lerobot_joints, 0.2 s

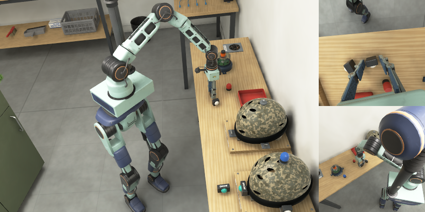R joints -85 56 -27 95 37 38 162, 252 472 33, 0 -1 -100, -83 56 -1, 53. Torso joints 438. Base. Camera 1161 -642 1290, -58 45 -68, 69 71 -12
{"j1.pos": -84.6, "j2.pos": 55.7, "j3.pos": -27.0, "j4.pos": 95.3, "j5.pos": 36.8, "j6.pos": 38.3, "j7.pos": 162.4, "grip.pos": 38, "t1.pos": 438.3, "forward.pos": 0.0, "left.pos": 0.0, "turn_left.pos": 0.0}

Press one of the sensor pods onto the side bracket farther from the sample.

{"j1.pos": -84.6, "j2.pos": 55.7, "j3.pos": -27.0, "j4.pos": 95.3, "j5.pos": 36.8, "j6.pos": 38.3, "j7.pos": 162.4, "grip.pos": 9, "t1.pos": 438.3, "forward.pos": 0.0, "left.pos": 0.0, "turn_left.pos": 0.0}
